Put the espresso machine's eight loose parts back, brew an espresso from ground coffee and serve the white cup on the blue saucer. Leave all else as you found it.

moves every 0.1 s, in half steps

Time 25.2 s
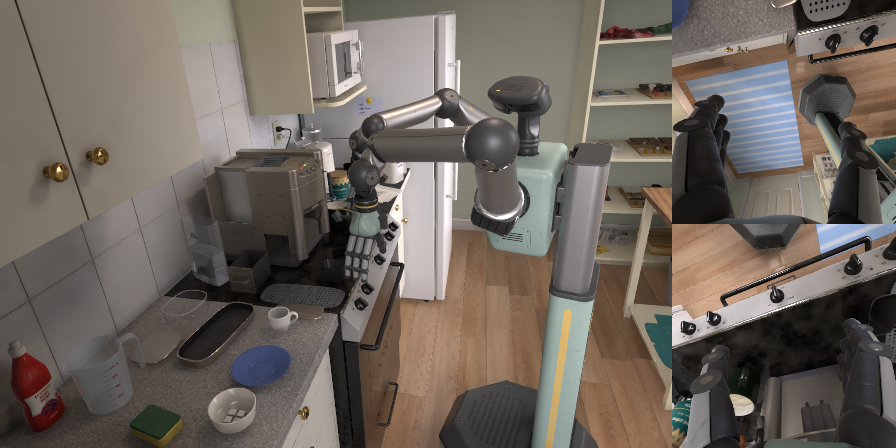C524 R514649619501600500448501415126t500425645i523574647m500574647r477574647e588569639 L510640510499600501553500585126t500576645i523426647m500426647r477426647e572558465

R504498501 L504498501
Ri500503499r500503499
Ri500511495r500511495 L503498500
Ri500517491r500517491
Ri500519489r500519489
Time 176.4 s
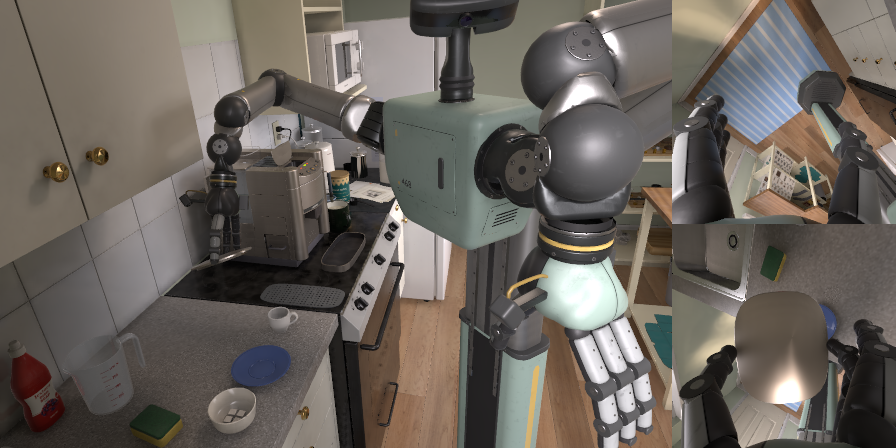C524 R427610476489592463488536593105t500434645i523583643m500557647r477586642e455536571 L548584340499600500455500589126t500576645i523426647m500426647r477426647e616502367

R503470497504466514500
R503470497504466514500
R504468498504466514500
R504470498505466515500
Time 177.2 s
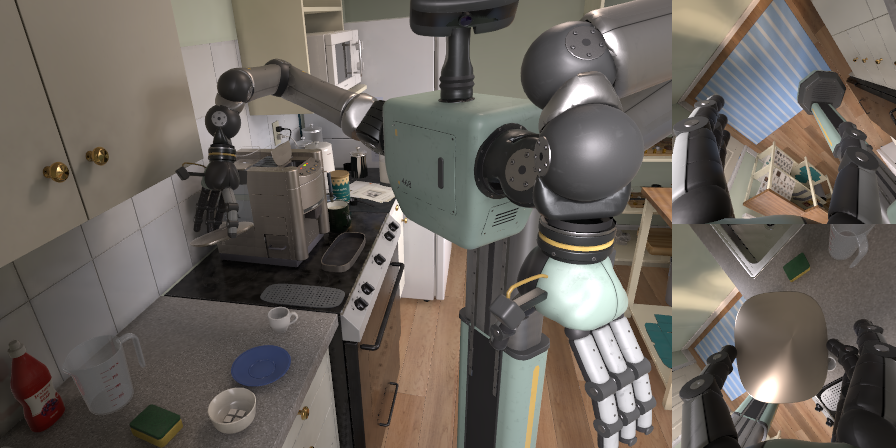C524 R429596477489592463436522574105t500434645i523583643m500557647r477586642e459530572 L548584339499600500455500589126t500576645i523426647m500426647r477426647e616502367

R503468500507464514500
R503468500505464512500
R503470500504466514500
R503470500504466514500
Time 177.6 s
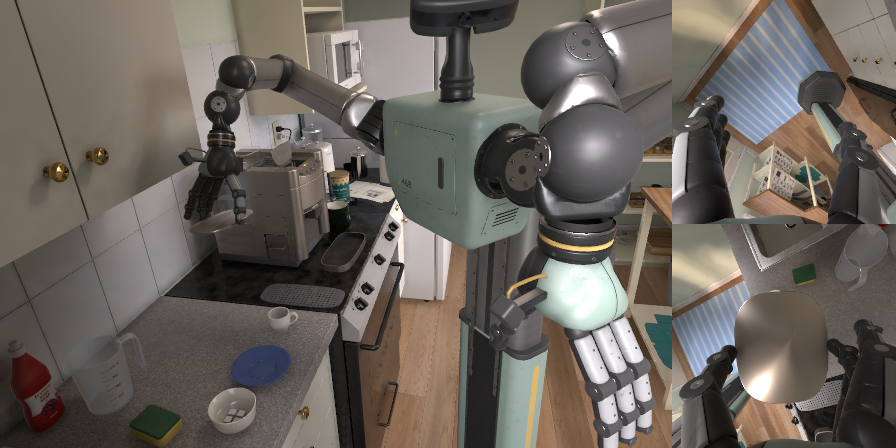C524 R430589478489592463417512554105t500434645i523583643m500557647r477586642e460528572 L548584339499600500455500589126t500576645i523426647m500426647r477426647e616502367

R503470500505466512500
R503468500505464515500
R503470500504468514500
R501484499503480508500
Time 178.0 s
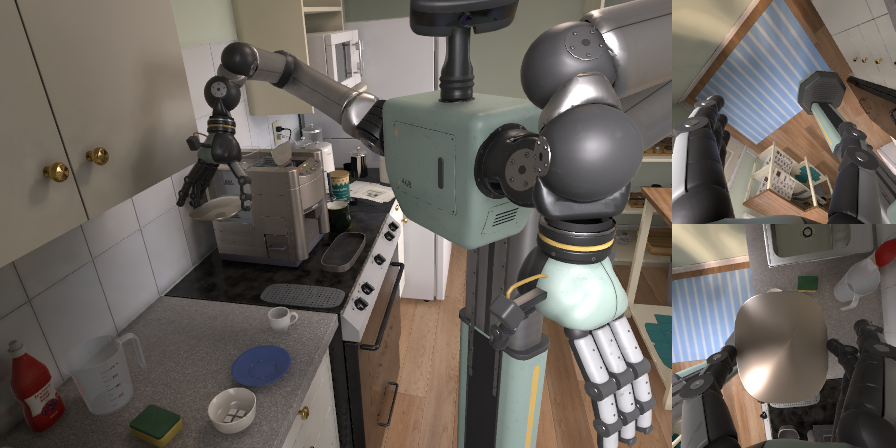C524 R431581479489592463405501531105t500434645i523583643m500557647r477586642e462525573 L548584339499600500455500589126t500576645i523426647m500426647r477426647e616502367

R500496497
Re512502516
hold
hold
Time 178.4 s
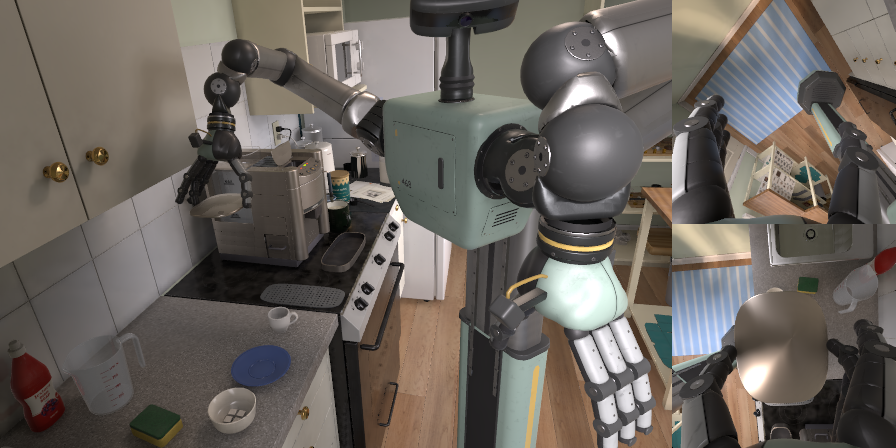C524 R431581479489592463404500528105t500434645i523583643m500557647r477586642e462524573 L548584340499600500455500589126t500576645i523426647m500426647r477426647e616502367

hold
hold
B499499500
B495495500
R498502496 B489490500
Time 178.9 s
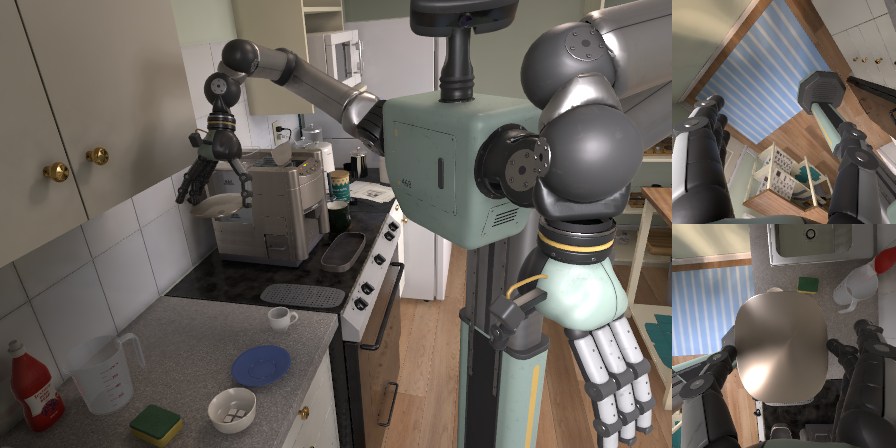C524 R432581480489592463404500528105t500434645i523583643m500557647r477586642e463524574 L548584340499600500455500589126t500576645i523426647m500426647r477426647e616502368

B483484500
B478479500
B473474500
B468469499
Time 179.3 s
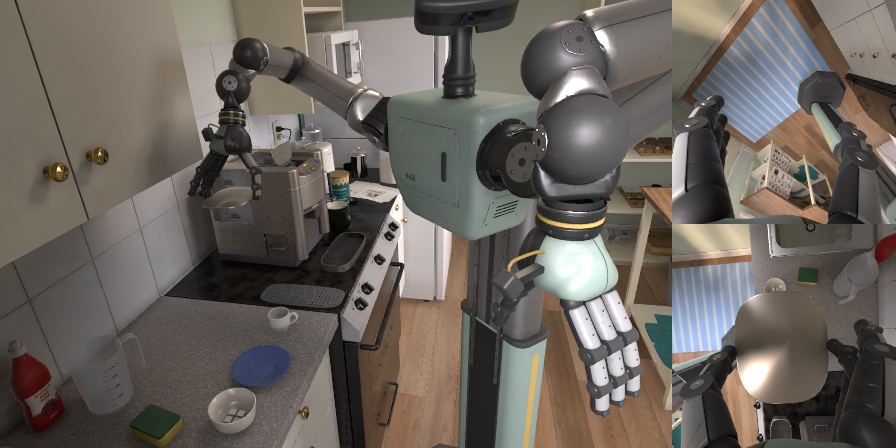C524 R436581492489592463404500528105t500434645i523583643m500557647r477586642e467524586 L553584353499600500455500589126t500576645i523426647m500426647r477426647e621502380

B464465499
B460461500
B457459501
B455456500
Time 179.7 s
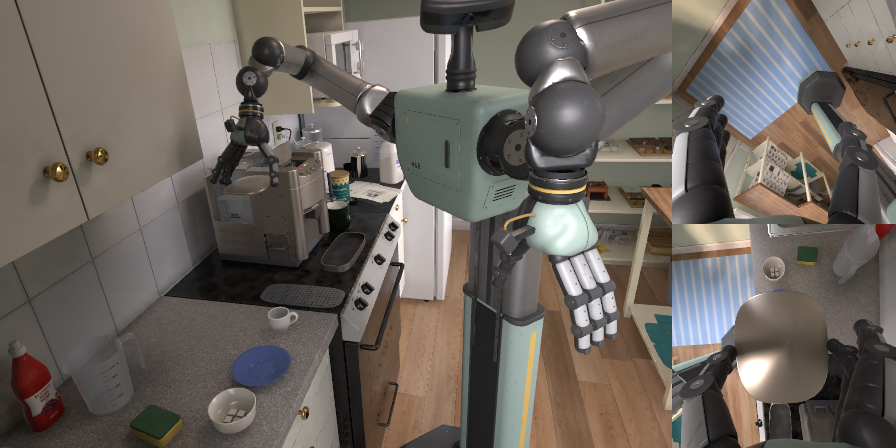C524 R443581515489592463404500528105t500434645i523583643m500557647r477586642e475524608 L560584375499600500455500589126t500576645i523426647m500426647r477426647e628502403

B452454499
B450452499
B449452499
B449450500
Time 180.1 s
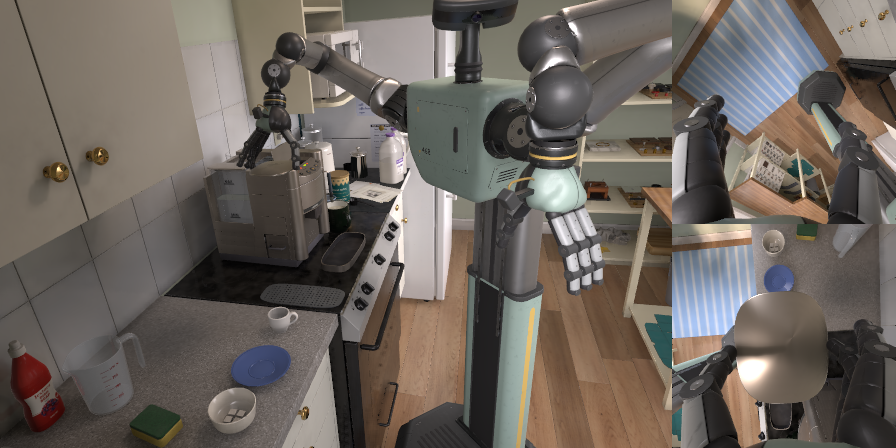C524 R454581543489592463404500528105t500434645i523583643m500557647r477586642e485524637 L570584403499600500455500589126t500576645i523426647m500426647r477426647e638502431

B449451500
B451453500
B451454499
B454456500
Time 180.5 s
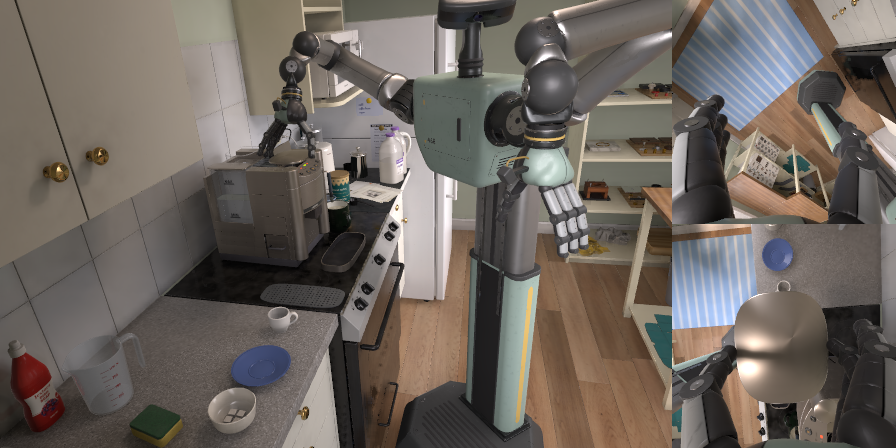C524 R463581570489592463404500529105t500434645i523583643m500557647r477586642e496525667 L579585430499600500455500589126t500576645i523426647m500426647r477426647e649502460

B456458500
B460461499
B463464499
B468469500
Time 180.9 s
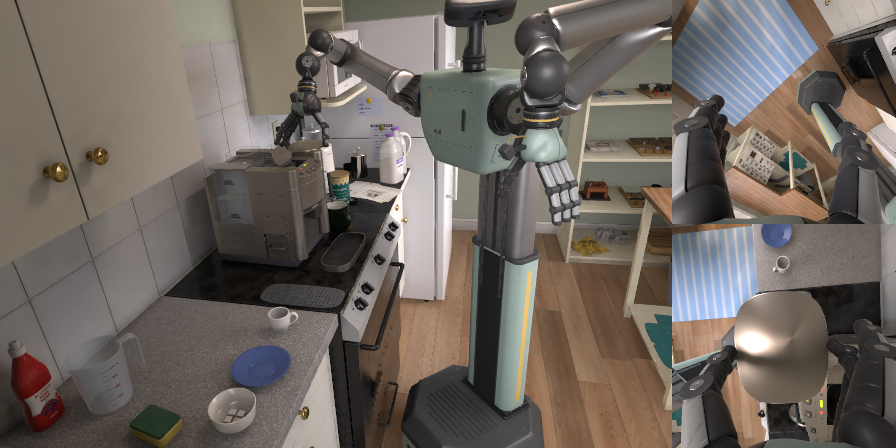C524 R472581596489592463404500529105t500434645i523583643m500557647r477586642e504525691 L588584456499600499455500590126t500576645i523426647m500426647r477426647e657502484

B474475500
B479479500
B484484500
B489490500
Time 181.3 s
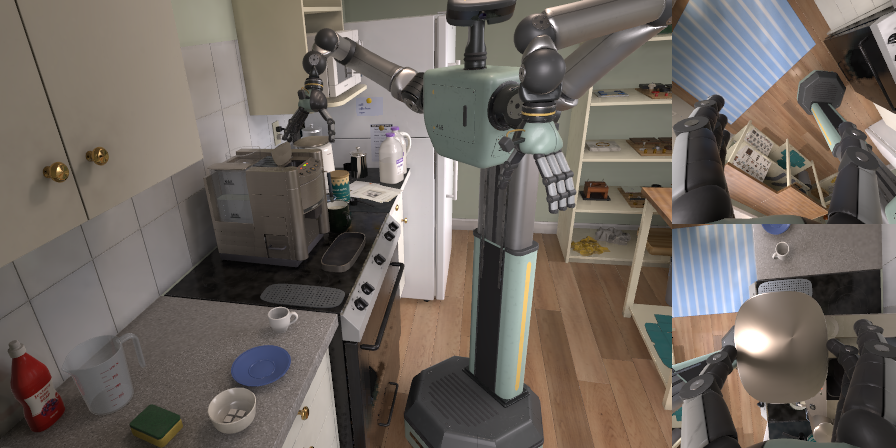C524 R476581608489592463404500529105t500434645i523583643m500557647r477586642e509525704 L592584468499600500455500589126t500576645i523426647m500426647r477426647e661502496

B495495500
hold
hold
hold
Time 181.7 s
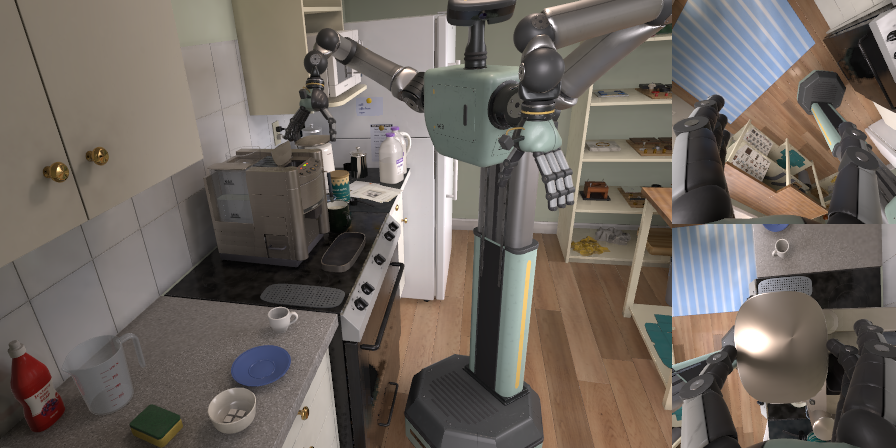C524 R476581610489592463404500529105t500434645i523583643m500557647r477586642e509525706 L592585469499600500455500589126t500576645i523426647m500426647r477426647e662502498

hold
hold
hold
hold
